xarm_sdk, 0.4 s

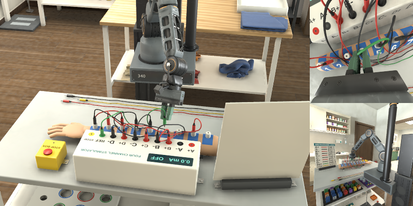R 598 97 147, 52 -13 -84, -24 -97 -1, 10. Base. Camera 1871 183 1035, -83 -8 -54, -10 99 0
arm.set_servo_cartesian([598.4, 97.5, 146.5, -179.6, -32.4, -14.2])
arm.set_gripper_position(92)
base.move(0.0, 0.0, 0.0)

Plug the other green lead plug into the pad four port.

arm.set_servo_cartesian([597.4, 97.7, 135.8, -179.6, -32.4, -14.2])
arm.set_gripper_position(0)
base.move(0.1, 0.0, 0.0)
